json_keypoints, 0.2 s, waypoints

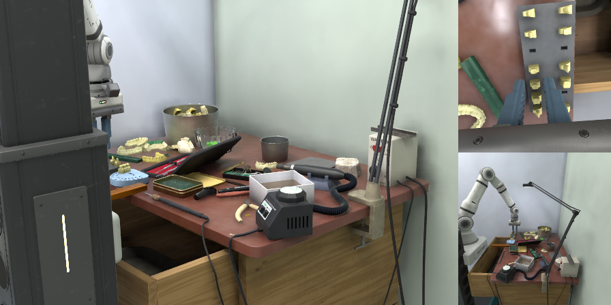R 350 -320 56, 0 1 -100, -8 100 1, 21. Base. Camera -1097 339 469, 78 -56 -27, -58 -81 -2
{"arm": {"points": [350.1, -320.5, 175.8, 351.7, -340.0, 55.7, 348.5, -299.6, 55.9]}, "base": [0.0, 0.0, 0.000]}

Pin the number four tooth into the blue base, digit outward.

{"arm": {"points": [349.8, -319.8, 176.2, 350.9, -340.3, 56.2, 348.2, -299.8, 56.2]}}
